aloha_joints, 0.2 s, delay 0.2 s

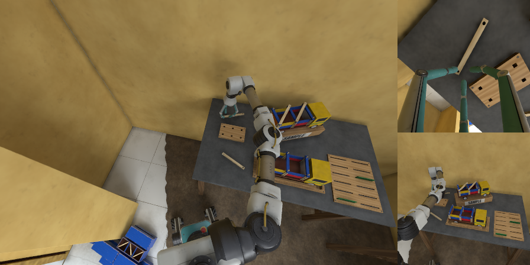R joints 83 37 -70 36 -106 91 6, 725 -388 842, 0 0 -100, -99 14 0, 34, tips 0 -24 199, 20 12 199, -20 12 199. Torso joints 303. Base. Camera 107 -26 1811, 48 -13 -87, -26 -97 0
[1.456, 0.640, -1.220, 0.636, -1.856, 1.588, 0.104, 0.19, 0.000, -0.024, 0.199, 0.020, 0.012, 0.199, -0.020, 0.012, 0.199, 0.303, 0.000, 0.000, 0.000]

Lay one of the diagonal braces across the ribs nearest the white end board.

[1.483, 0.624, -1.219, 0.481, -1.862, 1.570, -0.064, 0.19, 0.000, -0.024, 0.199, 0.020, 0.012, 0.199, -0.020, 0.012, 0.199, 0.303, 0.000, 0.000, 0.000]
